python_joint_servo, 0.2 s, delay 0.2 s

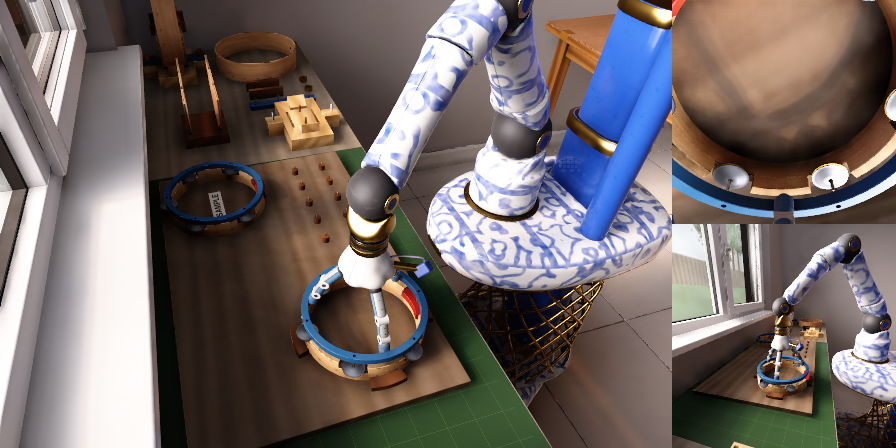R joints -21 27 6 110 -4 43 -2, 447 192 76, 0 1 -100, 85 53 0, 142, tips 0 -93 142, 78 45 142, -77 45 143. Torso joints 443. Base. Camera 667 697 758, -23 -71 -67, -95 30 1
arm.servo_j([-0.370, 0.466, 0.107, 1.922, -0.062, 0.755, -0.043])
arm.gripper.move(0.142)
arm.move_thumb(0.000, -0.093, 0.142)
arm.move_index(0.078, 0.045, 0.142)
arm.move_middle(-0.077, 0.045, 0.143)
torso.move(0.443)
base.move(0.000, 0.000, 0.000)

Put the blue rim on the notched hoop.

arm.servo_j([-0.368, 0.470, 0.106, 1.924, -0.062, 0.748, -0.044])
arm.move_thumb(0.000, -0.102, 0.135)
arm.move_index(0.082, 0.051, 0.138)
arm.move_middle(-0.082, 0.050, 0.139)
